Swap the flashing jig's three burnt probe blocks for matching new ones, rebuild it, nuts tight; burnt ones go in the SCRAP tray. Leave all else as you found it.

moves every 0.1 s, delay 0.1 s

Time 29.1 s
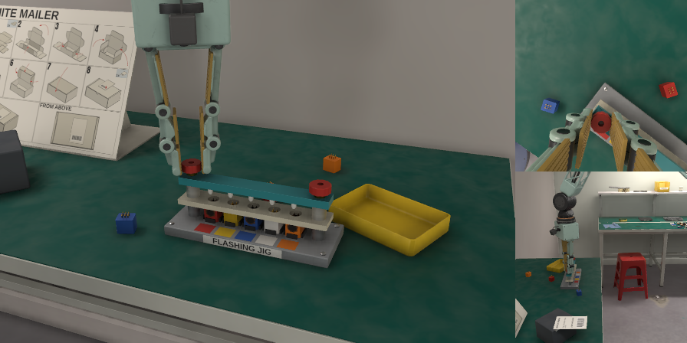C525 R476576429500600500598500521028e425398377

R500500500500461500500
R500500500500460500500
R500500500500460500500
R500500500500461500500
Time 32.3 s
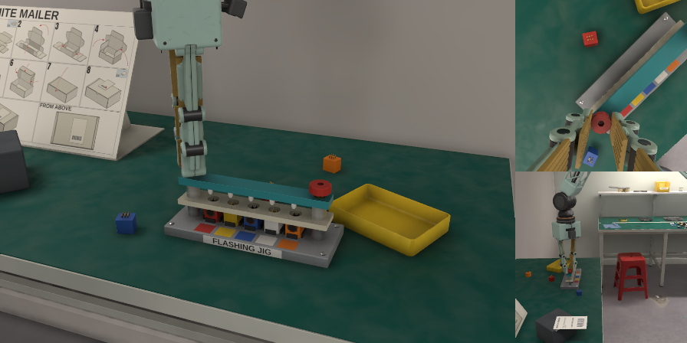C525 R476576429500600500535500406028e425398377

R500496500500479500500
hold
hold
R500496500500500500510
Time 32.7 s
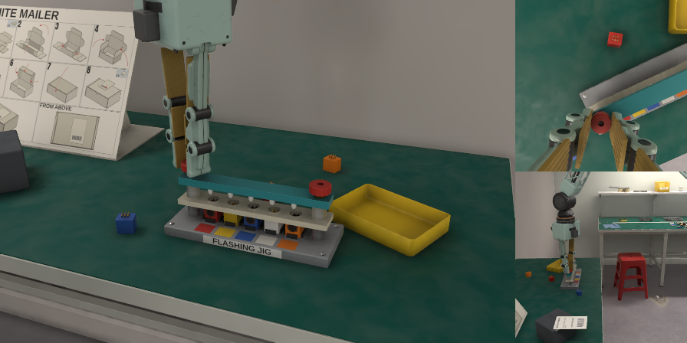C525 R476576429500600500558500418028e425398377

R500498500500501500507
R499500500500505500500
R500503500500519500500
R500502500500533500500
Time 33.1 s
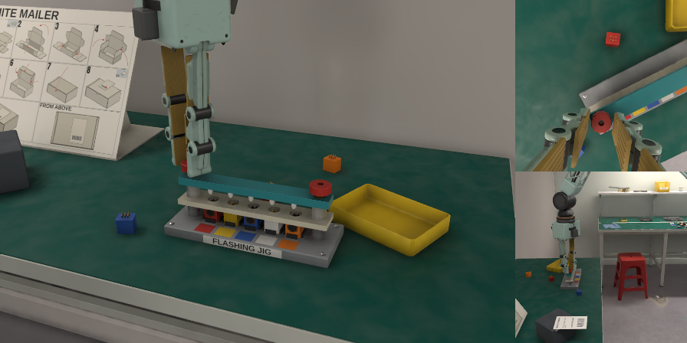C525 R476575429500600500552500415036e425397377

R500500499500540500500
R500500499500540500500
R500500500500540500500
R499500500500540500500
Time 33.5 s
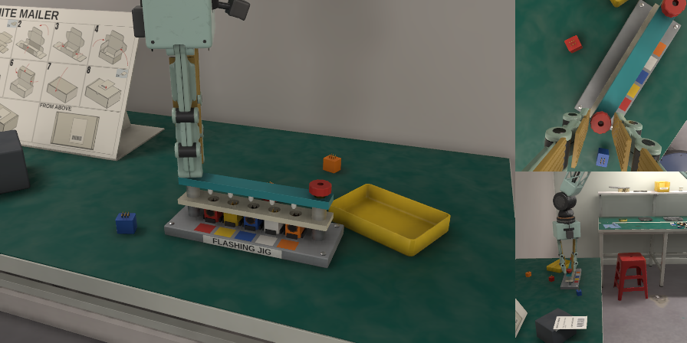C525 R476575428500600500496500400035e425397377

R499500500500539500500
R500500500500539500500
R500500500500539500500
R500501500499539500500
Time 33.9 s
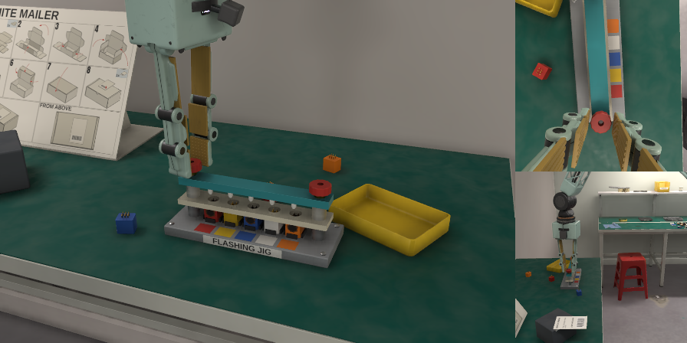C525 R476575429500600500439500420036e425397377

R500500500500540500500
R500500500500540500500
R500499499500539500500
R500500500500539500500
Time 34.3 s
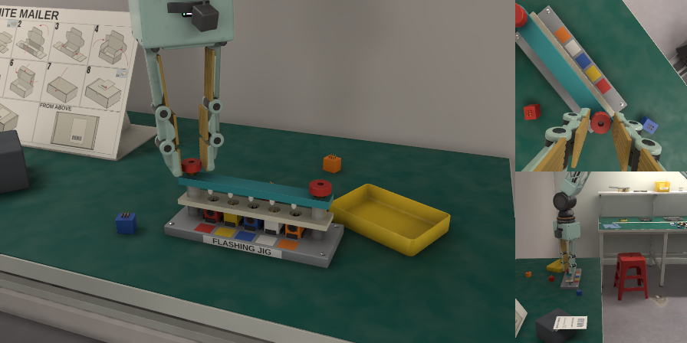C525 R476575428500600500405500469036e425397377

R500500500500540500500
R500500500500540500500
R500500500500539500500
R500500500500539500500
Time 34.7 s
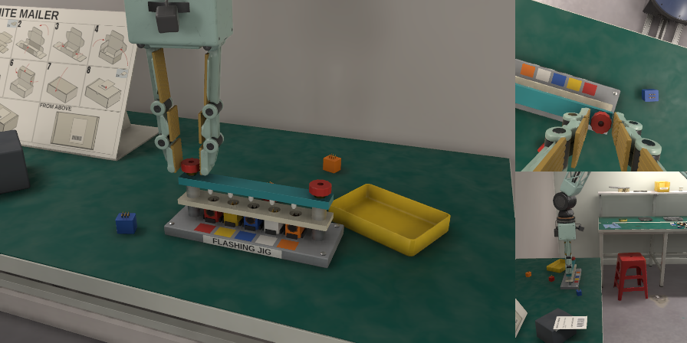C525 R476575428500600500404500529036e425397377

R500500500500540500500
R500500500500540500500
R500500500500539500500
R500500500500539500500
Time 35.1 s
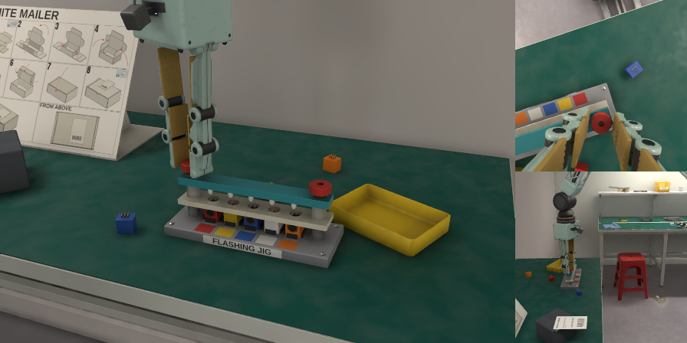C525 R476575428500600500438500579036e425397377

R500500500500539500500
R500500500500540500500
R500500500500540500500
R500500500500539500500
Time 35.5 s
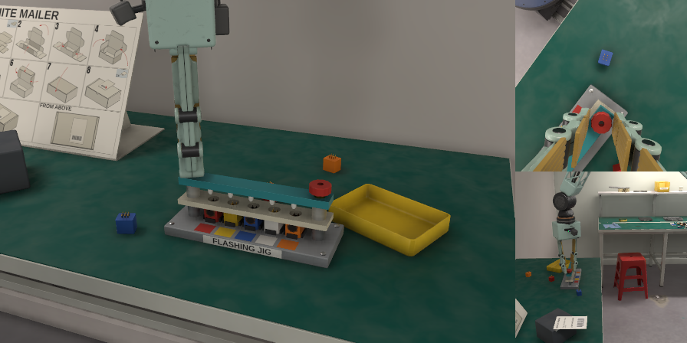C525 R476575428500600500494500600036e425397377

R500500500500539500500
R500500500500539500500
R500500500500540500500
R500500500500540500500
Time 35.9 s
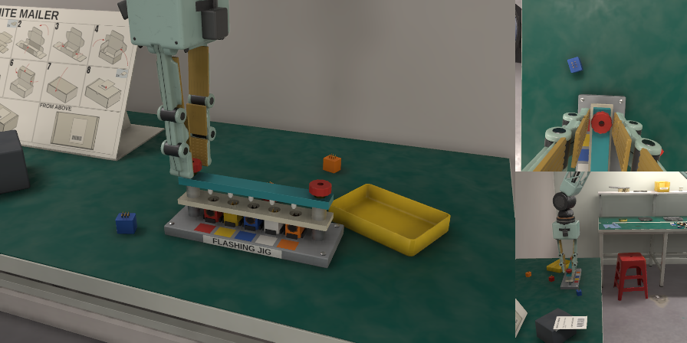C525 R476575428500600500552500586036e425397377

R500500500500539500500
R500500500500539500500
R500500500500539500500
R500500501500540500500
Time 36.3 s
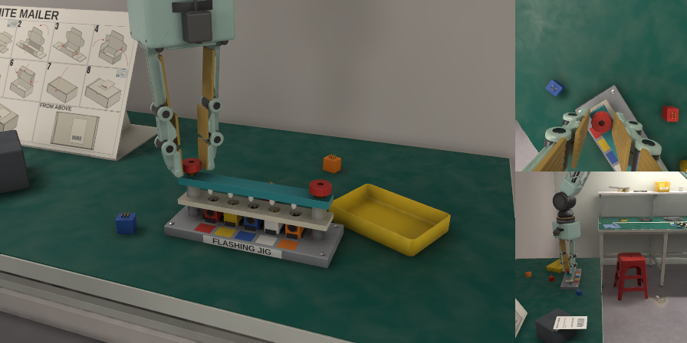C525 R476575428500600500591500541036e425398377

R500500501500540500500
R500500500500539500500
R500500500500539499500
R500500500500540499500
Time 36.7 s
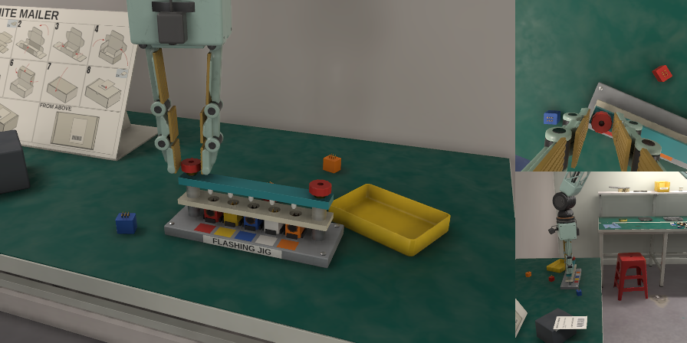C525 R476575428500600500598500481036e425398377

R500500500500536500500
R500500500500521500500
R500500500
hold
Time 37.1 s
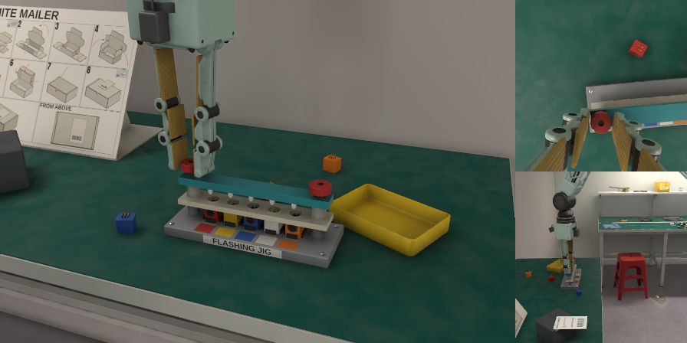C525 R476575429500600500582500443036e425398377

hold
R500500500500499500490
R500500500500495500500
R500500500500481500500
